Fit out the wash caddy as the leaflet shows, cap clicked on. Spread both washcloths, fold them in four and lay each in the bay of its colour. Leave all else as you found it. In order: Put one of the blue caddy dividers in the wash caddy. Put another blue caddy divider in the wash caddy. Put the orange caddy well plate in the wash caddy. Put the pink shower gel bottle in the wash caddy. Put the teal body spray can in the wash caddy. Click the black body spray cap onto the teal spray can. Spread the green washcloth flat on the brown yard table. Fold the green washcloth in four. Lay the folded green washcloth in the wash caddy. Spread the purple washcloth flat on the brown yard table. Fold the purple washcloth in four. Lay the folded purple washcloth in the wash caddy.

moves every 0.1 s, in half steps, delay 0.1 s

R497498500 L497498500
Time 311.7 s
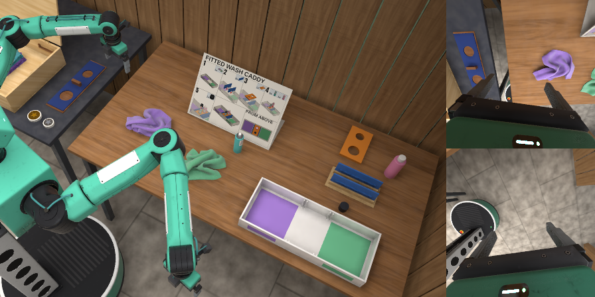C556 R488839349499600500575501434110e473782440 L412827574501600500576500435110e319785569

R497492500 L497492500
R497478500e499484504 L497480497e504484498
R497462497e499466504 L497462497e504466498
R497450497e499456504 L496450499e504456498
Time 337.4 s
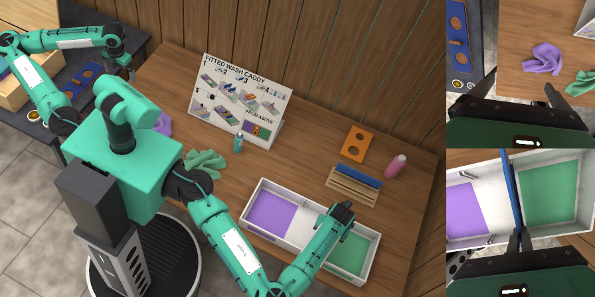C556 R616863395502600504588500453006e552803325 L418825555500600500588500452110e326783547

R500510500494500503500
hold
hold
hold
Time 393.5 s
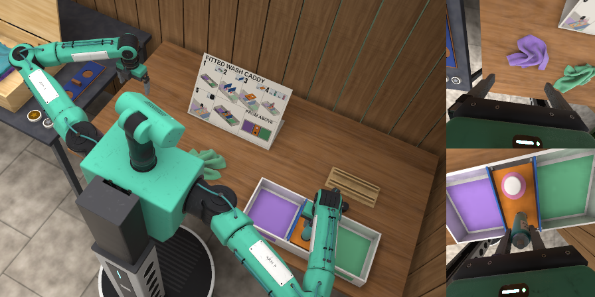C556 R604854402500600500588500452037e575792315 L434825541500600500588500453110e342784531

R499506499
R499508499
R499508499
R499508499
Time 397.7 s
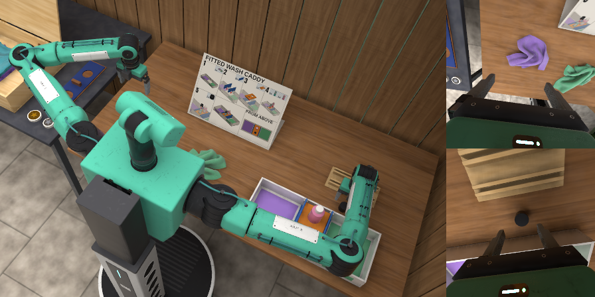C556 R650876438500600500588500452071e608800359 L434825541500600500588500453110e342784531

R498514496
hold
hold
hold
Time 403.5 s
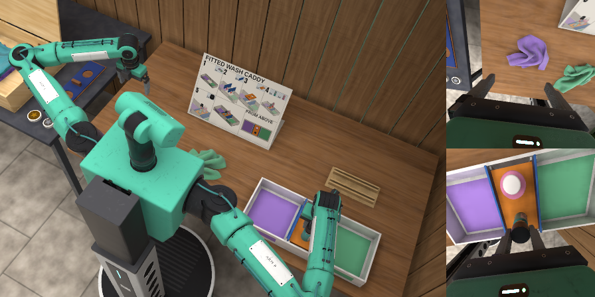C556 R604856402500600500588500452037e574791315 L434825541500600500588500453110e342784531

R499510499
R499510499
R499510499
R499510499
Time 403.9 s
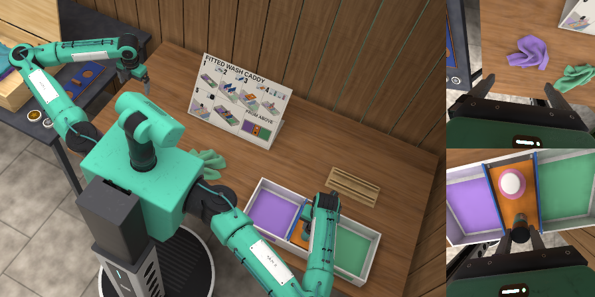C556 R604859402500600500588500452037e574791315 L434825541500600500588500453110e342784531

R499510499
R499510499e503506503
R499510499e503508503
R499514499
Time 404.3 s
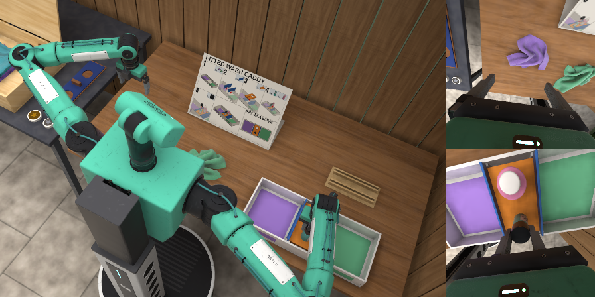C556 R604861402500600500588500452037e575791315 L433825541500600500588500453110e342784531

R500518497
R500522497
R500526497
R501500499500500500500
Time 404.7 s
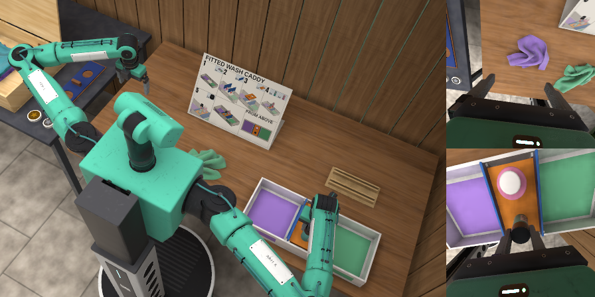C556 R603861402501600501588499452037e575792315 L433825541500600500588500453110e342784531

hold
R500502497
hold
hold
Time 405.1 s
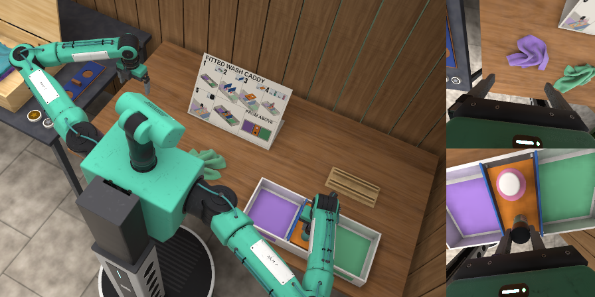C556 R604861402501600501588500452037e575791315 L434825541500600500588500453110e342784531

R499500499499500501500
R497500497
R497496497
R496492496
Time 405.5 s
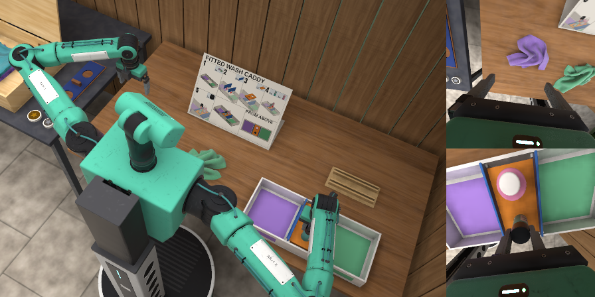C556 R604861402501600501588499452037e575791315 L434825541500600500588500453110e342784531

hold
R499494499
hold
hold
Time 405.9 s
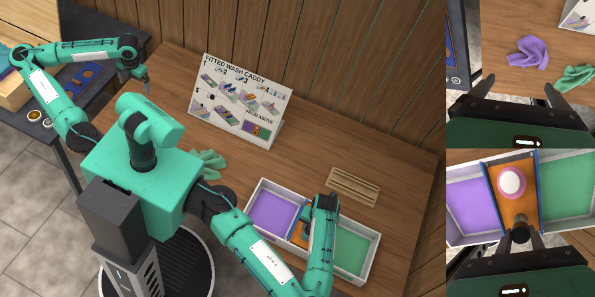C556 R603860402500600500588500452037e574791315 L434824541500600500588500453110e342784531

R499500499
R499504499
R499506499
R499504499500500500519
R499504499
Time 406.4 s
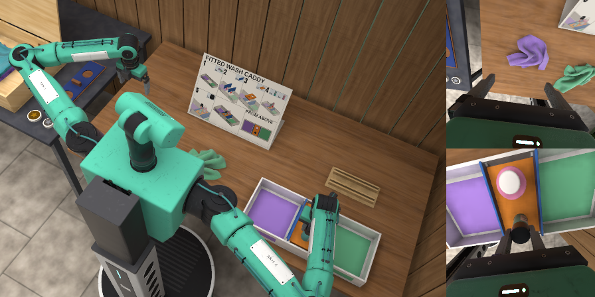C556 R604861402500600500588500452037e574791315 L434824541500600500588500453110e342784531

hold
hold
hold
hold
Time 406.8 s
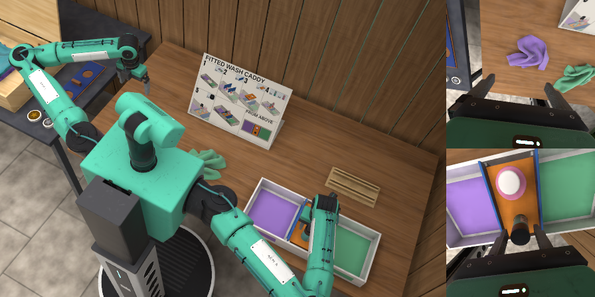C556 R604862402500600500588500452056e575791315 L434825541500600500588500453110e342784531

R499480499 L514504491500502500493
R497462500 L533510485500504500477
R492448512500498500500 L561518475500506500500
R481446529500498500496e520508516 L582522467500508500484
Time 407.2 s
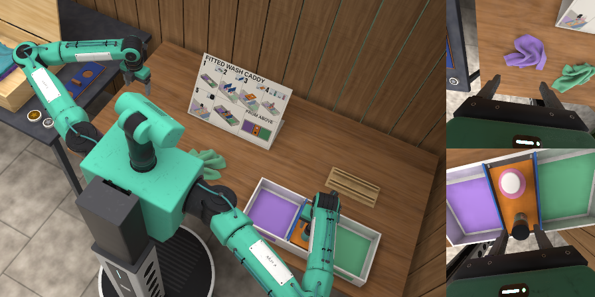C556 R603857402500600500588500452056e574791315 L438826539500600500587500451087e345784534

R465456558500496500500e545516534 L593526461500510500500
R452468581500494500496 L595526460500510500484
R444478590500494500500 L595528460500510500500e608488546
R445484588500494500497 L595528463500510497484e607490537
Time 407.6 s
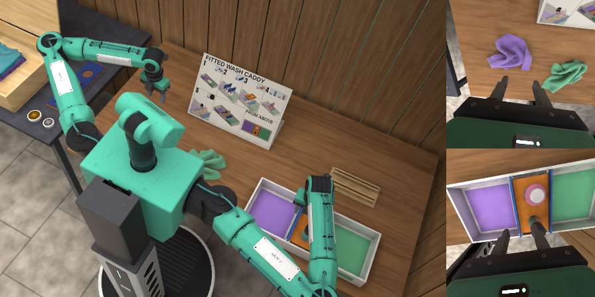C556 R596848416501600500590500455049e583793322 L459832531499600500584501445055e364781544

R445486585500494500500 L593526461500510497500
R445486585500494500500 L588524461501508499494
R445486585501494501500 L568518471500506500500
R444484587501494501495 L546512480499506499500
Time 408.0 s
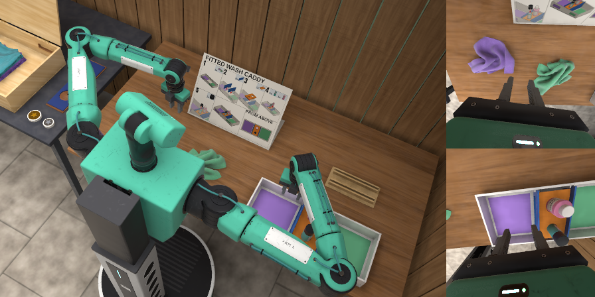C556 R585846434501600500591499459046e599795340 L478837523499600501580501440032e387780551

R444484587500494500500 L521506489
R444484587500494500497
R445486585500494500500e540506627 L497498500
R446486584500494500500e529502628
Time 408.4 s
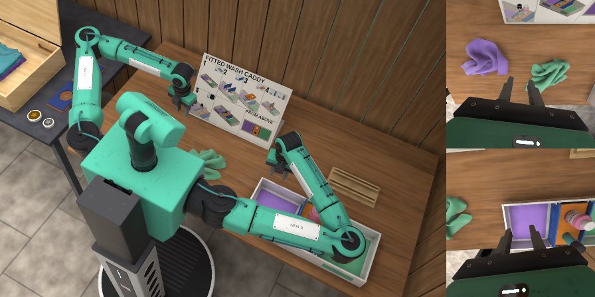C556 R574843453500600500593500463038e611798366 L483839522500600500579500438032e395780553

R446486584500494500500e520500628
R445486585501494501495e510500627
R445486585
R446484581500496500500
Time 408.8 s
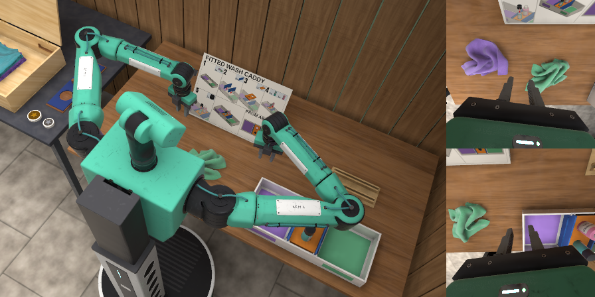C556 R563841471500600500594500467033e615798392 L483839522500600500579500438032e395780553

R458488562500496500500
R473492541501496499500
R486496517503498500500
R494498503
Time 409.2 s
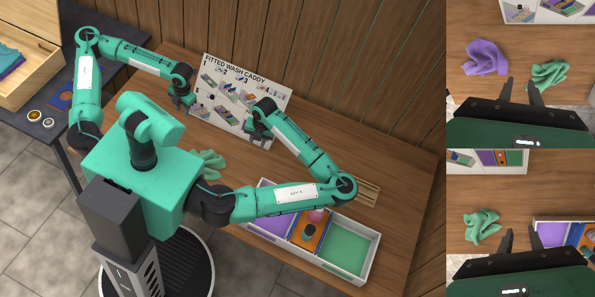C556 R556839483500600499595499469033e614798412 L483839522500600500579500438032e395780553

hold
hold
hold
hold
B497501500
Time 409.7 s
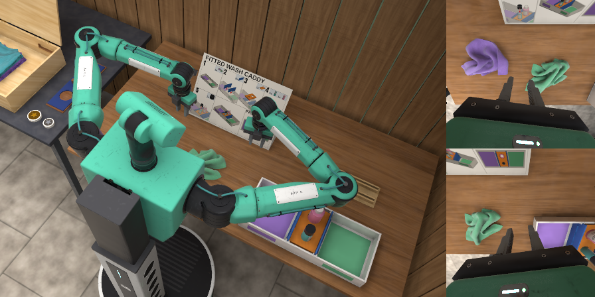C556 R556839483500600500595500469033e614798412 L483839522500600500579500438032e395780553

B486502500
B472505500
B458507500
B448509500
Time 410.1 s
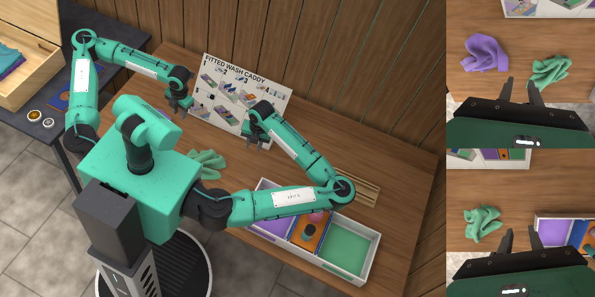C556 R552839477500600500595500469033e610798408 L478839516500600499579500438032e391780548

B443510500
B441511500
B444510500
B450509500
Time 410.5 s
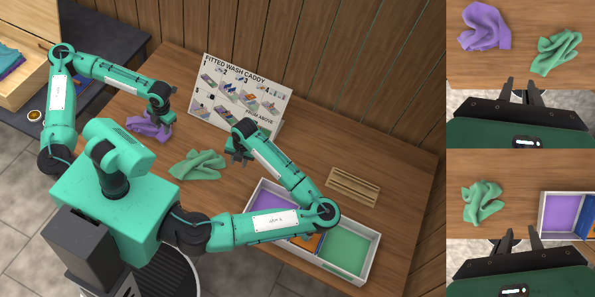C556 R536838457500600500595500469033e596798389 L462839496500600500579500438032e377780530

B460507500
B474504500
B488502500
hold
